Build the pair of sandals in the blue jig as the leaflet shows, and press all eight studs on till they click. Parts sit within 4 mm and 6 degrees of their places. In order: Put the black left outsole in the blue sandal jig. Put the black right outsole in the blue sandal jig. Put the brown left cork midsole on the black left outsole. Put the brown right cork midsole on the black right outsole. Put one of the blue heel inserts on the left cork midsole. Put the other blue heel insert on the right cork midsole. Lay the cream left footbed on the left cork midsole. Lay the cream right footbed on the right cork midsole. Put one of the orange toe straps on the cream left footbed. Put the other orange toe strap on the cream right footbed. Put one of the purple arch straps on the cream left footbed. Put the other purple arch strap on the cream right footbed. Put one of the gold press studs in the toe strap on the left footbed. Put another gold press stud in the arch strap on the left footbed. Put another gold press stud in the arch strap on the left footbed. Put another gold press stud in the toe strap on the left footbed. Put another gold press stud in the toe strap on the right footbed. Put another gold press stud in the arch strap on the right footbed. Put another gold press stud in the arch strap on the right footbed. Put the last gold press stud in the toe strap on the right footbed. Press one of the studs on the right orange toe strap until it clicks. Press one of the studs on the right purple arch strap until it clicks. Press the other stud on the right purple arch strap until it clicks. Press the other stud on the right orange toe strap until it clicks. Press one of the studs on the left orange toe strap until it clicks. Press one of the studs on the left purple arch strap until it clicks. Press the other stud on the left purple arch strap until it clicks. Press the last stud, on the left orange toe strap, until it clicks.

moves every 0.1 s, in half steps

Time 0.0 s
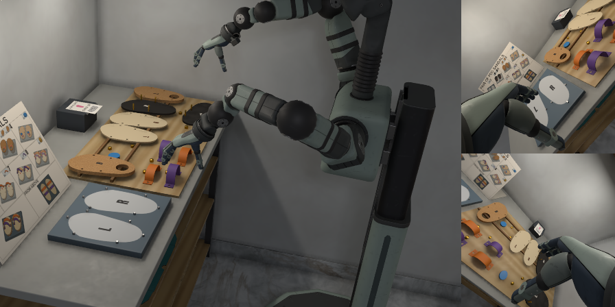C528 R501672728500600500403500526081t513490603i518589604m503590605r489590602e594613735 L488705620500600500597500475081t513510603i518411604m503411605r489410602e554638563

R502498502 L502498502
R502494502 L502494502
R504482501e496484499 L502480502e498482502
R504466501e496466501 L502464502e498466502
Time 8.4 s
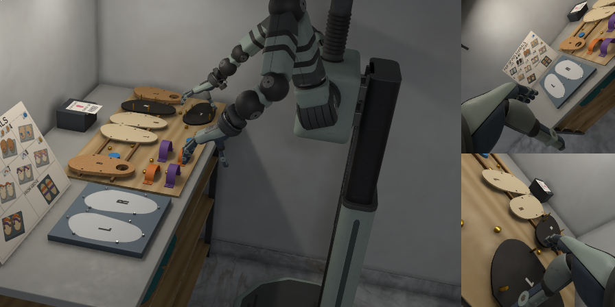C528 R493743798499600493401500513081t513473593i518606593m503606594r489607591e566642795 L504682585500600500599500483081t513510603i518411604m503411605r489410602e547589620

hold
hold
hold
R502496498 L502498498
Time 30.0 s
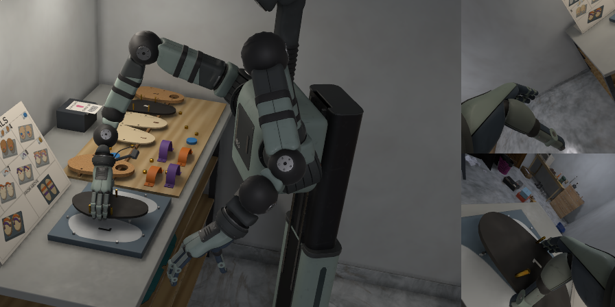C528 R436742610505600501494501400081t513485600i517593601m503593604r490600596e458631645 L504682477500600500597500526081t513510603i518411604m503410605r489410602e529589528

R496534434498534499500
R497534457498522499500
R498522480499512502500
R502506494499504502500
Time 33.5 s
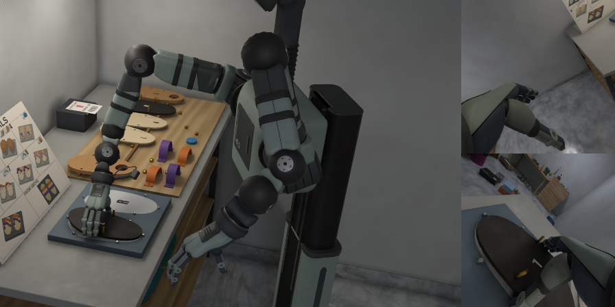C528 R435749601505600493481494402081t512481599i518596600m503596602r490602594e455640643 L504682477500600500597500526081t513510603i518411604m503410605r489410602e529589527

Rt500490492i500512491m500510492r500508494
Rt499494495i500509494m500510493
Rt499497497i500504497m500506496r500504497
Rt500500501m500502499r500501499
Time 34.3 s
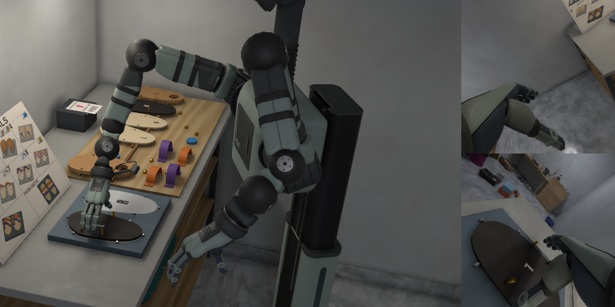C528 R434744601505600493481494402081t512473593i518605594m503606594r490608590e456636643 L504682477500600500597500526081t513510603i518411604m503410605r489410602e529589527

R504448501r500498502
R502468501
R502488501r500499501
hold
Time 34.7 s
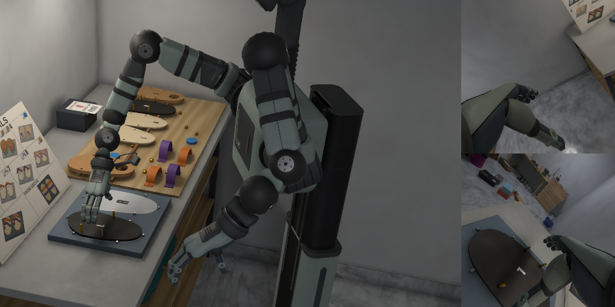C528 R435738601505600493481494402081t512473593i518605594m503606594r490607591e459630644 L504682477500600500597500526081t513510603i518411604m503410605r489410602e529589527

hold
hold
B498496501
B494488502
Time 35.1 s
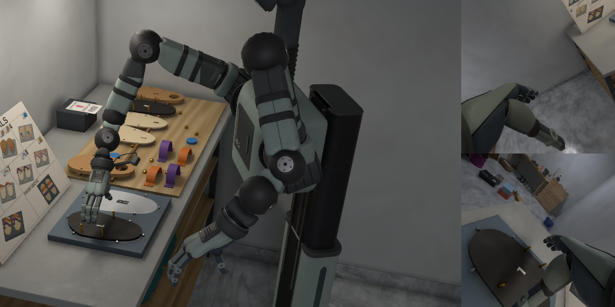C528 R435738601505600493481494402081t512473593i518605594m503606594r490607591e459630644 L504682477500600501597499526081t513510603i518411604m503410605r489410602e529589528

B489478503
B485468504
B482460506
B479453507
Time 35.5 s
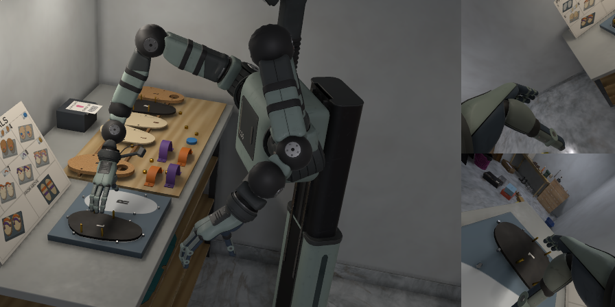C528 R438738616505600493483494402081t512473593i518605594m503606594r490607591e461630657 L509682493500600500596500527081t513510603i518411604m503410605r489410602e532589542

B476448507
B474443508
B472440509
B471438509
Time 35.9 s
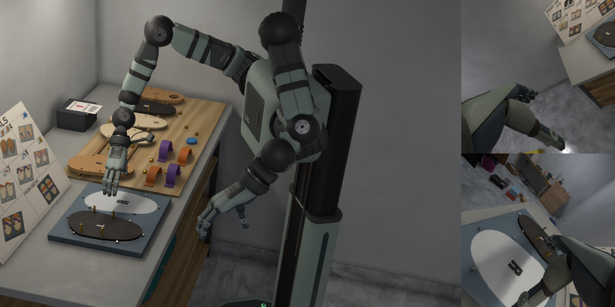C528 R442738639505600493485494401081t512473593i518605594m503606594r490607591e464630680 L517682519500600501596500530081t513510603i518411604m503410605r489410602e538589567

B471438508
B472438508
B473441509
R500500500 B475445508
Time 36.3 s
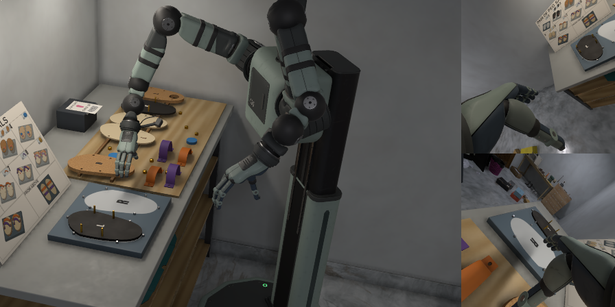C528 R446738662505600493487493401081t512473593i518605594m503606594r490607591e467630707 L523682544500600500595500532081t513510603i518411604m503410605r489410602e544589595

B477451507
B480457506
B484465505
B487473504
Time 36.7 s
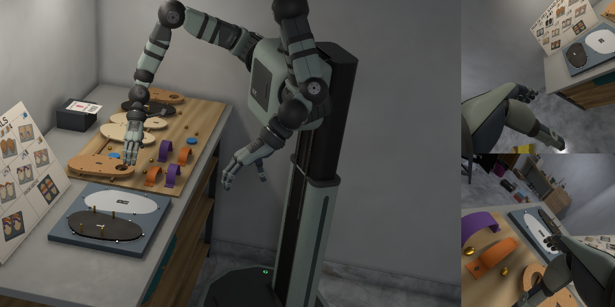C528 R449738683506600493489493401081t512473593i518605594m503606594r490607591e469630726 L528682566500600500594500534081t513510603i518411604m503410605r489410602e548589615

B491482503
B496491501
hold
hold
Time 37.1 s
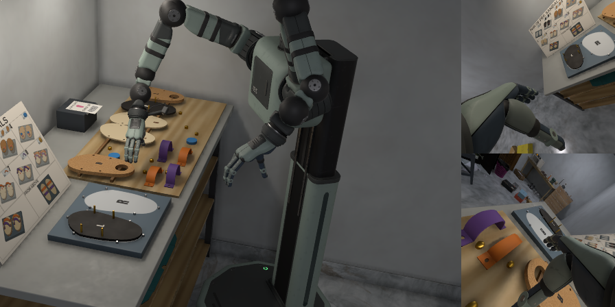C528 R449738686506600493489493401081t512473593i518605594m503606594r490607591e469630730 L529682569500600500594500534081t513510603i518411604m503410605r489410602e549589620

hold
hold
hold
hold
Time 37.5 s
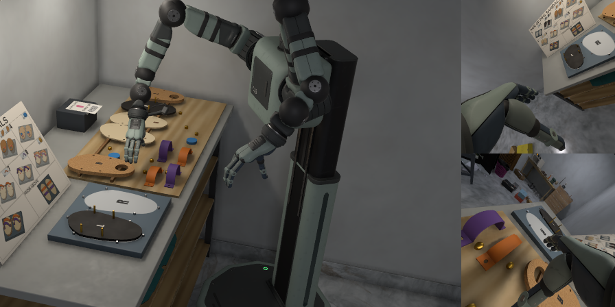C528 R449738685506600493490494401081t512473593i518605594m503606594r490607591e469630730 L529682568500600500594500534081t513510603i518411604m503410605r489410602e549589621

hold
hold
hold
R501482520t500501500
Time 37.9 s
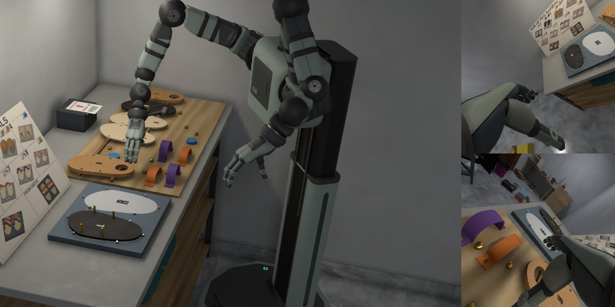C528 R449738685506600493490494401081t512473593i518605594m503606594r490607591e469630730 L529682568500600500594500534081t513510603i518411604m503410605r489410602e549589621

R501466546t500502501r500497502
R500462580500502500500t500505503i500497502m500499501
R499470608500504500500t500501500i500499501r500499501
R497478624t500501500r500499501
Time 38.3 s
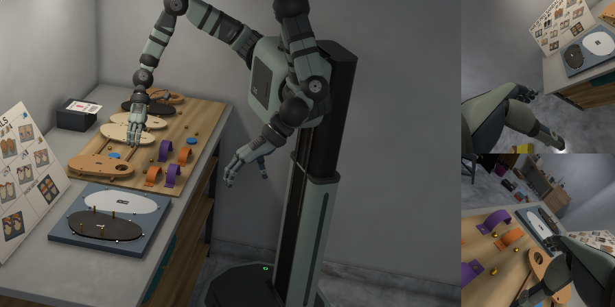C528 R448731701505600493488494401081t512476595i518604595m503606595r490604593e472623740 L529682568500600501594500534081t513510603i518411604m503410605r489410602e549589621

R497486628502502501500t500506503i500496502m500498501
R497490628502502501500t500500501i500499501
R497494628502504501500t500502501i500497502
R497496628t500506504i500494503m500496502
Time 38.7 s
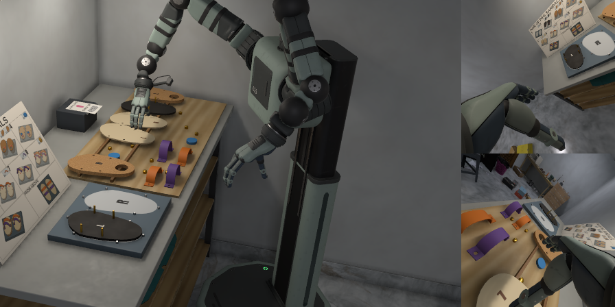C528 R447729732504600494486495401081t512477596i518602596m503604596r490604594e475622756 L529682568500600500594500534081t513510603i518411604m503410605r489410602e549589620

R497500628501502498500t500498499i500499500m500501500
R496502630503502499500t500502501i500499500m500499500
R496504630502504501500t500495497i500505498m500501500
R495506628
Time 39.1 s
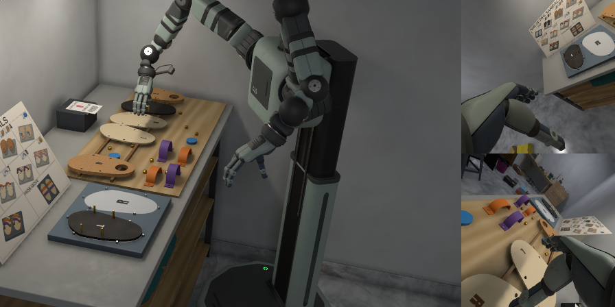C528 R446730760504600495484495401081t512478597i518602596m503603596r490604594e479627772 L529682569500600500594500534081t513510603i518411604m503410605r489410602e549589620

R497510628502504501500
R497514628
R497516624
R496522621502502501500
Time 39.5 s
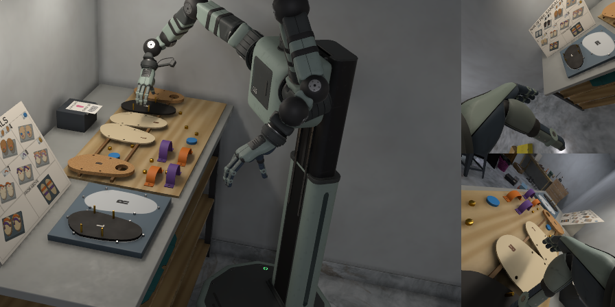C528 R445733788504600495482496402081t512476595i518603596m503603597r490604594e486639789 L529682569500600500594500534081t513510603i518411604m503410605r489410602e549589620

R496530615502504501500
R497536592
R500536563502502501500e527562524
R500520530502502501500e511526511
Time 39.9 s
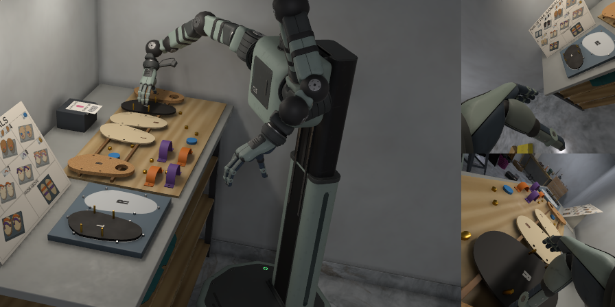C528 R445741806505600496480497402081t512476595i518603596m503603597r490604594e494657799 L529682569500600500594500534081t513510603i518411604m503410605r489410602e549589620

hold
R499498497
hold
hold
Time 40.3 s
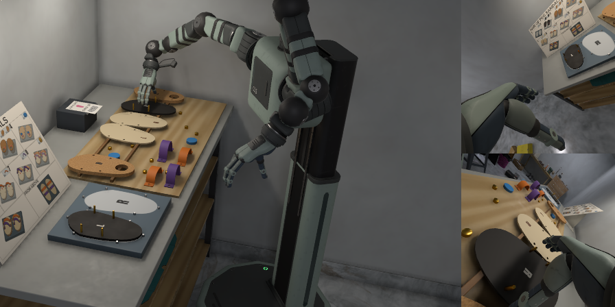C528 R445741806504600496480497402081t512476595i518603596m503603597r490604594e495658799 L529682569500600500594500534081t513510603i518411604m503410605r489410602e549589620

hold
hold
R502496494
hold
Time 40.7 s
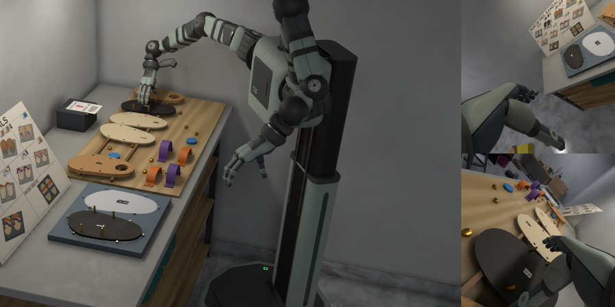C528 R445741806504600496480497402081t512476595i518603596m503603597r490604594e495658799 L529682569500600500594500534081t513510603i518411604m503410605r489410602e549589620

R503496497
hold
hold
R501494481508498501500
R502486464512498503500
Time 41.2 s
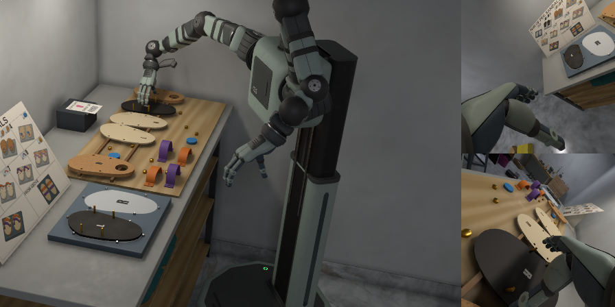C528 R445741805504600498481499402081t512476595i518603596m503603597r490604594e493656798 L529682569500600500594500534081t513510603i518411604m503410605r489410602e549589620

R501484460514500503500e459444462
R504512463514500502500
R504540469514500502500
R503544482
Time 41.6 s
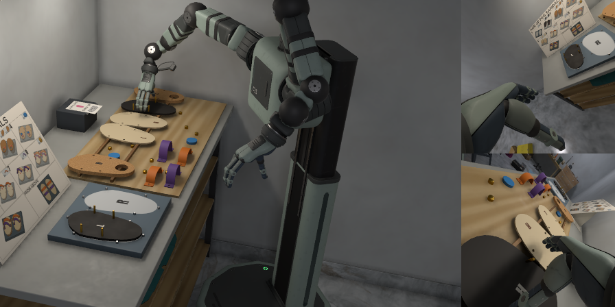C528 R444743797502600509481509402081t512476595i518603596m503603597r490604594e485648790 L529682568500600500594500534081t513510603i518411604m503410605r489410602e549589621

R502530494
R504518502
R503512499
R502508490
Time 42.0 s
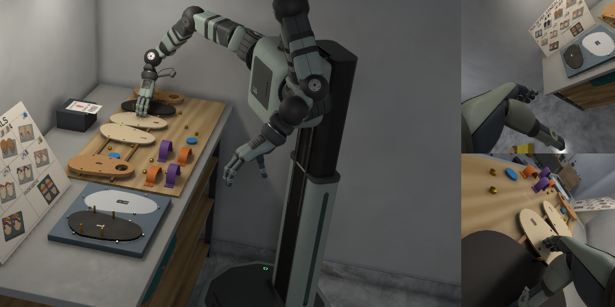C528 R444748796501600509481509402081t512476595i518603596m503603596r490604594e484651790 L529682569500600500594500534081t513510603i518411604m503410605r489410602e549589621

R502504486
R500498489
R501488498m500501501
R501470513498500499500
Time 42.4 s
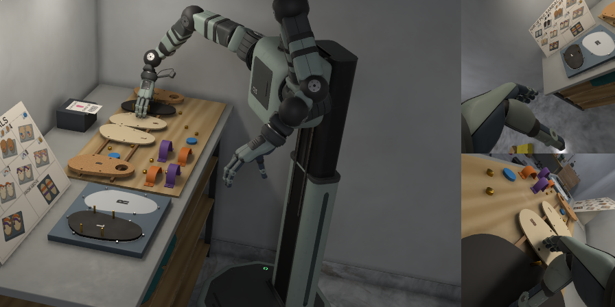C528 R444747795502600509481509402081t512476595i518603596m503603597r490604594e483650789 L529682569500600500594499534081t513510603i518411604m503410605r489410602e549589621

R500458526492500499500
R500468537488500497500
R498482542488500497500m500499500
R499486545488500497500
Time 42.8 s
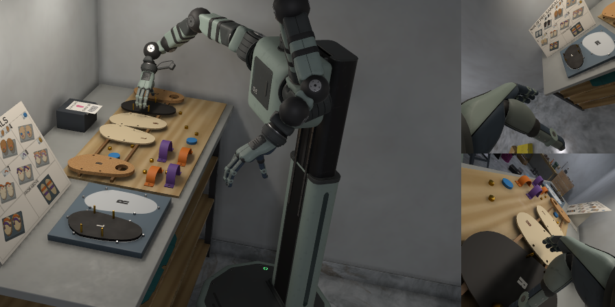C528 R443741802503600501481502402081t512476595i518603596m503604597r490604594e490655796 L529682569500600500594500534081t513510603i518411604m503410605r489410602e549589621

R500488530490500498500
hold
R501496498
R502496496
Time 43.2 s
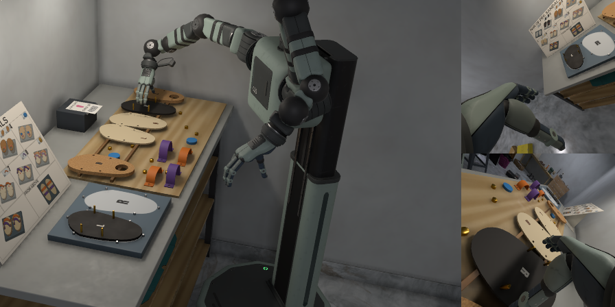C528 R443740806504600497481498402081t512476595i518603596m503603597r490604594e494660798 L529682569500600500594500534081t513510603i518411604m503410605r489410602e549589620

hold
R498502499
R494508500501500503500
R496518498
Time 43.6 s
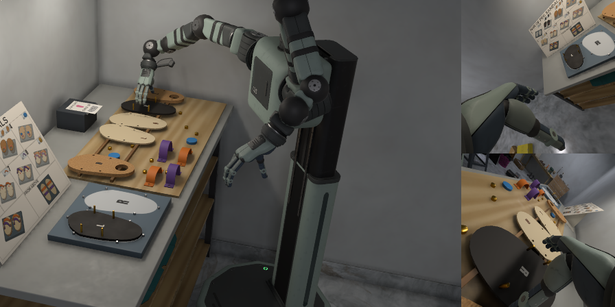C528 R442741806504600497481498402081t512476595i518603596m503603597r490604594e493660798 L529682569500600500594500534081t513510603i518411604m503410605r489410602e549589621

R500528496
R502536496
R501536498500500500500
R502524496
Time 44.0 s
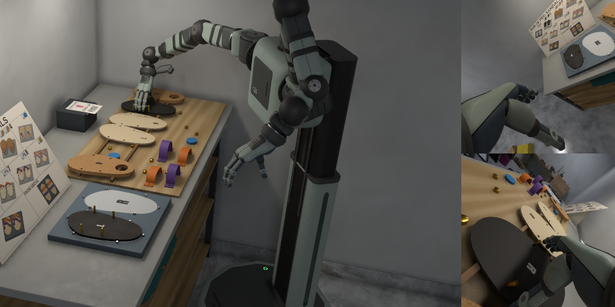C528 R442748806504600497481498402081t512476595i518603596m503603597r490604594e493666797 L529682569500600500594500534081t513510603i518411604m503410605r489410602e549589621

R501508492
hold
R502498494
R503500499
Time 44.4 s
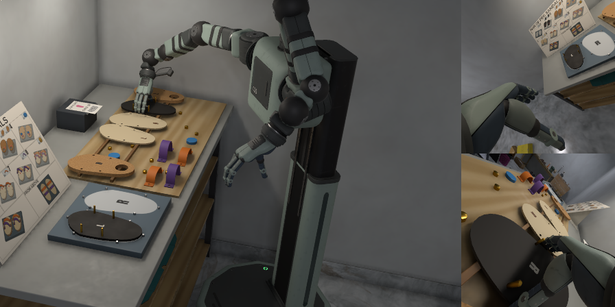C528 R442750805504600497481498402081t512475595i518603596m503603597r490604594e492666797 L529682569500600500594500534081t513510603i518411604m503410605r489410602e549589621

R504502502
R506506502
R504508502
Rt501500500
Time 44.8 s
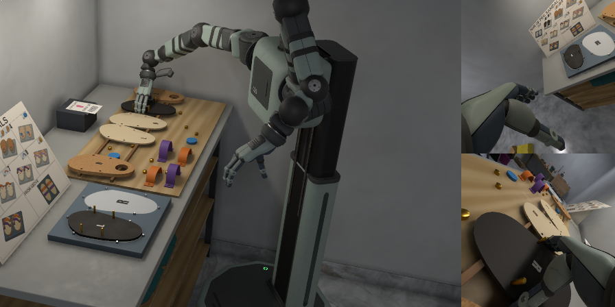C528 R442751805504600498481498402081t512475595i518603596m503603597r490604594e493668797 L529682569500600500594500534081t513510603i518411604m503410605r489410602e549589621

R503500499
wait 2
Ri500494503m500497502r500497502
Ri500492505m500495504r500495503
Rr500495503
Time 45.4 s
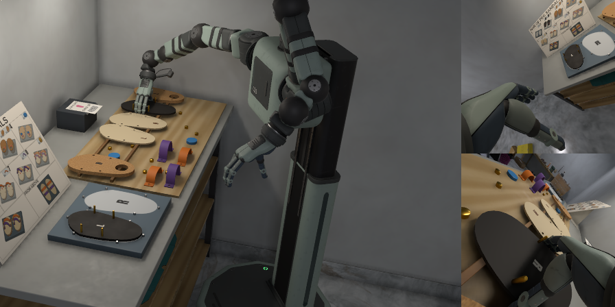C528 R442751806504600498481498402081t513475595i518599598m503601599r490601595e493668797 L529682569500600500594500534081t513510603i518411604m503410605r489410602e549589621

Rt499500500i500495503m500495503r500496503
Ri500500499m500494503r500501500
Ri500501499m500494503
Rt500502501i500498501m500499500r500499500
Rt500507504i500494503m500499500
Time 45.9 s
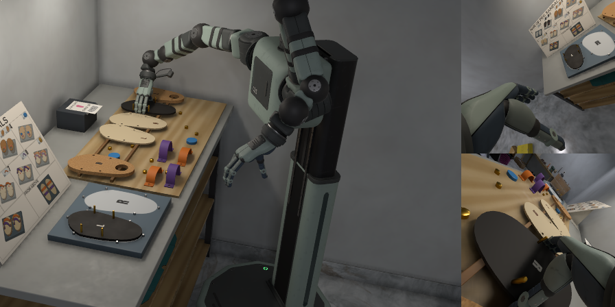C528 R442751805504600497481498402081t513475595i518598599m503596602r490600596e493668797 L529682569500600500594500534081t513510603i518411604m503410605r489410602e549589621

Rt500512506i500491504m500497500
Rt500513506i500491504m500495501
Ri500490504m500493502r500498501
Rt500512504i500490504m500493502r500499501
hold
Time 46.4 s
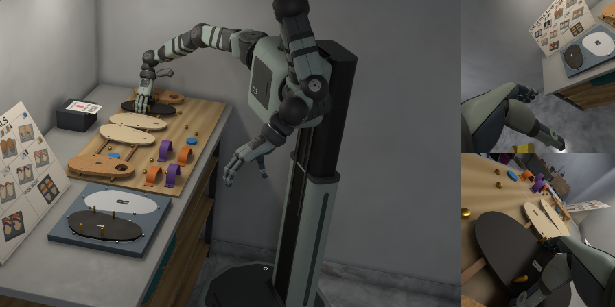C528 R442751806504600497481498402081t513480598i518594601m503594602r490598597e493668797 L529682569500600500594500534081t513510603i518411604m503410605r489410602e549589621

R503496497r500499501
R503494497
R502492496
R503486499t499508503i499491503m500494501r500498501
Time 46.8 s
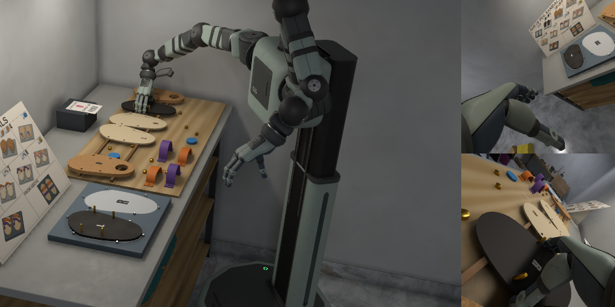C528 R442751805504600497481498402081t514483599i518593602m503594602r490597598e493667797 L529682569500600500594500534081t513510603i518411604m503410605r489410602e549589621

R503482499
R503474493
R501460481
R502454464
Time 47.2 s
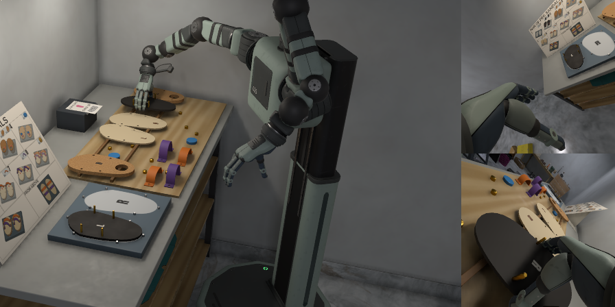C528 R442745803503600497481498402081t513483600i517592602m503593603r490596599e492662797 L529682569500600500594500534081t513510603i518411604m503410605r489410602e549589621

R504464443
R505474431
R503476419
R504478400t499505501r500498501
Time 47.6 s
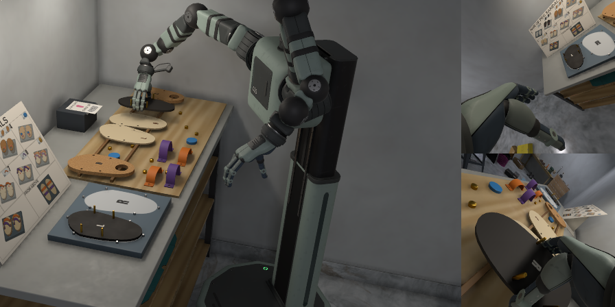C528 R441739787503600497481498402081t513484600i517592602m503593603r490596599e486649792 L529682569500600500594500534081t513510603i518411604m503410605r489410602e549589621

R505482383e459428436
R504484374e463436431
R504486370e468448431
R503490372e470460430
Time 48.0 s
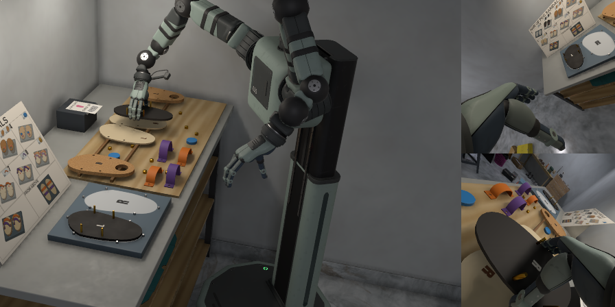C528 R441737760503600497481498402081t513484600i517592602m503593603r490595599e478635777 L529682569500600500594499534081t513510603i518411604m503410605r489410602e549589620

R501492371500500500500e474468431
R501494371
R501494371i500493502m501494502r500498501
R503494372
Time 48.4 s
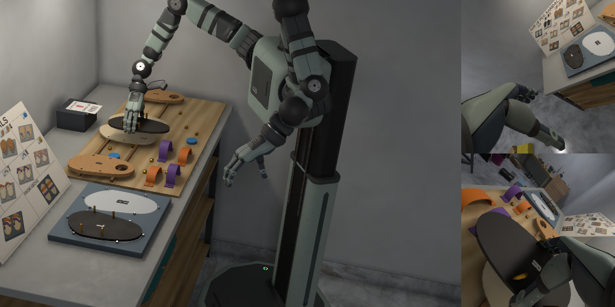C528 R441736735503600498481498402081t513484600i517592602m503592603r490595599e473629762 L529682569500600500594500534081t513510603i518411604m503410605r489410602e549589621

R503496372500500500500
R501498371t498505501m500495501r500497501
R500498373
R500500373500500500500
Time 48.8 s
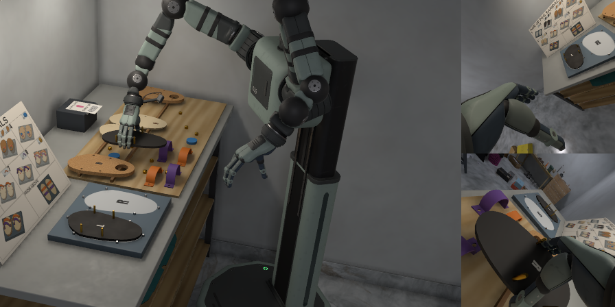C528 R441736704504600498481498402081t513483599i518591603m503592603r490594600e470628746 L529682568500600500594500534081t513510603i518411604m503410605r489410602e549589621

R500502373
R502502373
R502502373
R500504373
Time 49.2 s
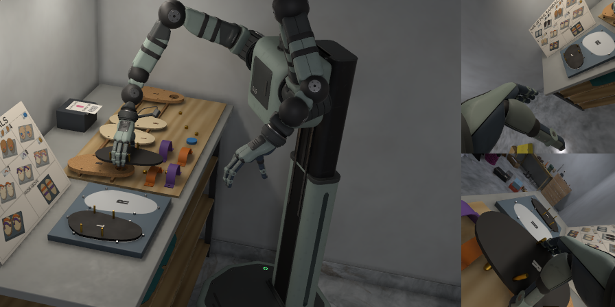C528 R440738676504600498481499402081t513483599i517591603m503592603r490594600e469631729 L529682568500600500594500534081t513510603i518411604m503410605r489410602e549589621

R500508373
R499510374500500500500
R501512375i500495502r500497501
R501518377
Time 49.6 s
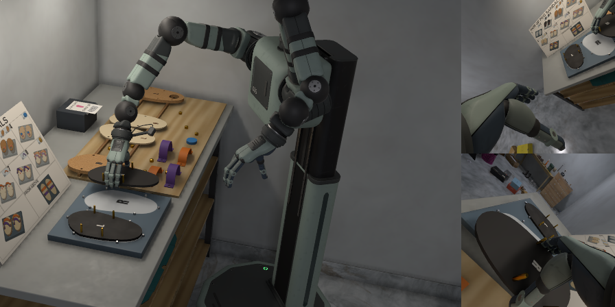C528 R440741648505600498481499402081t513483599i518591603m503592603r490594600e471639712 L529682568500600500594500534081t513510603i518411604m503410605r489410602e549589621

R501522388
R501528414
R501528444
R501516477r500496502
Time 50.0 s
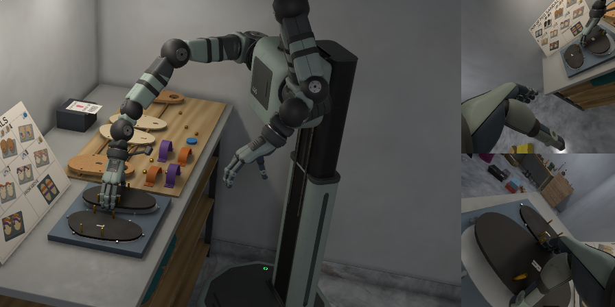C528 R440747631505600498481499402081t513483599i518591603m503592603r490594600e475653700 L529682568500600501594500534081t513510603i518411604m503410605r489410602e549589621

hold
hold
Rr500495502
hold
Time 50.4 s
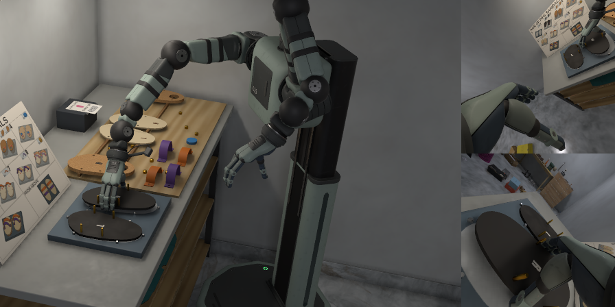C528 R440747631504600498481499402081t513483599i518591603m503592603r490593601e475654700 L529682568500600500594500534081t513510603i518411604m503410605r489410602e549589621

hold
R500498504i500495501r500494502
R500498506
hold
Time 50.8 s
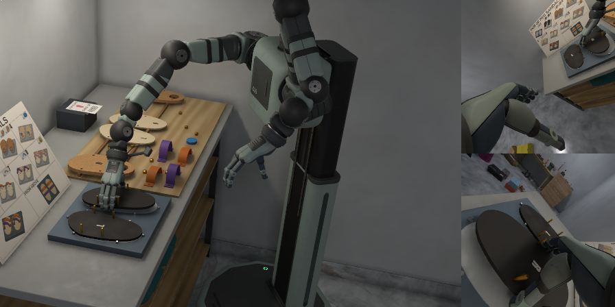C528 R440747632504600498480499402081t513483599i517590603m503591604r490593601e475654700 L529682568500600501594500534081t513510603i518411604m503410605r489410602e549589621

R502498505
hold
hold
R503496508500498504500
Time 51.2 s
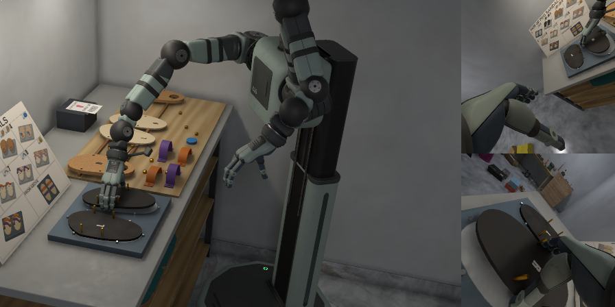C528 R440747632504600498481499402081t513483599i517590603m503591604r490592601e475654700 L529682568500600500594500534081t513510603i518411604m503410605r489410602e549589621

R507498514499498508500
R510498517498498510500
R508502516499498508500
R506506511
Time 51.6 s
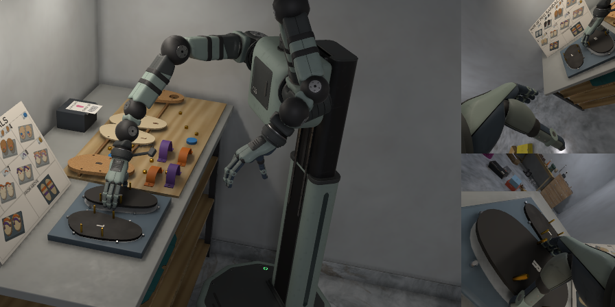C528 R441748635498600497482497402081t514483599i517590603m503591604r490592601e475650701 L529682568500600500594500534081t513510603i518411604m503410605r489410602e549589621

R502508505
R501506503
R502504501
hold
